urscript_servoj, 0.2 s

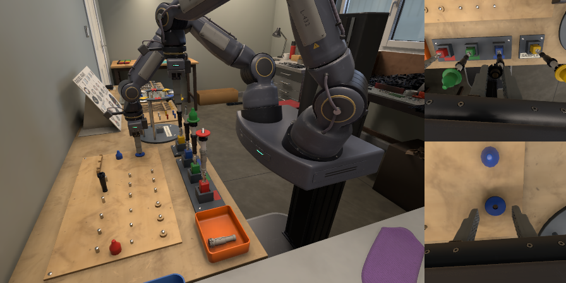R joints 4 54 -5 83 -24 43 12, 543 -242 803, 0 0 -100, 0 -100 0, 52. L joints -46 42 -1 84 -15 68 44, 403 -94 1027, 1 0 -100, -14 -99 0, 21. Torso joints 525. Base. Camera 531 612 1230, -29 -84 -45, -94 33 0
servoj([0.0631, 0.9453, -0.0786, 1.4547, -0.4202, 0.7495, 0.2072]) # right
rq_move(135) # right
servoj([-0.7953, 0.7387, -0.0199, 1.4720, -0.2585, 1.1894, 0.7662]) # left
rq_move(205) # left
set_torso([0.525])
set_base([0.000, 0.000, 0.0000])

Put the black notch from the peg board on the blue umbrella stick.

servoj([0.0632, 0.9459, -0.0785, 1.4537, -0.4202, 0.7497, 0.2071]) # right
servoj([-0.8490, 0.7224, -0.0366, 1.4861, -0.2312, 1.2041, 0.9018]) # left
rq_move(212) # left
